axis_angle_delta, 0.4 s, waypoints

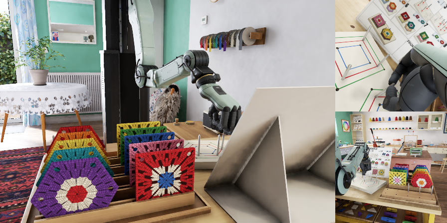R 613 64 79, 0 0 -100, 99 13 0, 0, tips 22 44 128, 25 66 131, 8 52 85, -13 49 76. Camera 1164 -453 304, -85 48 -20, 49 87 2

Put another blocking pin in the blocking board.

position: -0.8 0.0 -0.8; thumb: 0.0 0.2 -0.1; index: 0.0 -0.2 -0.1; middle: 0.0 0.0 0.0; ring: 0.0 0.0 0.0
